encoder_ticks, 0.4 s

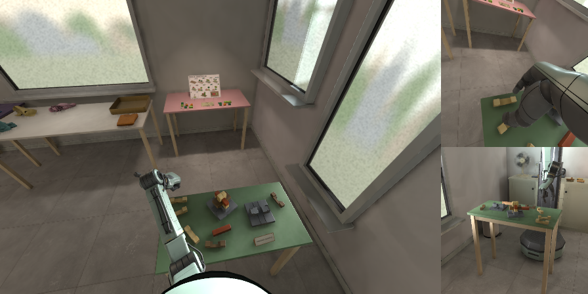R joints -28 23 95 -21 -93 59, 649 247 943, 1 24 -97, 84 -53 -12, 35, tips 20 16 149, 20 88 150, 8 52 90, -13 48 80. Torso joints 693. Base. Head -4 40. Camera 115 -5 1683, 76 -5 -64, -6 -100 0
1729,2310,3133,1812,987,2723,35,20,16,149,20,88,150,8,52,90,-13,48,80,693,0,0,2048,2007,2504

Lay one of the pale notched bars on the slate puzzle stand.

1841,2235,3156,2008,1135,2510,30,20,21,149,19,87,150,8,52,89,-13,48,80,693,0,0,2048,2007,2506
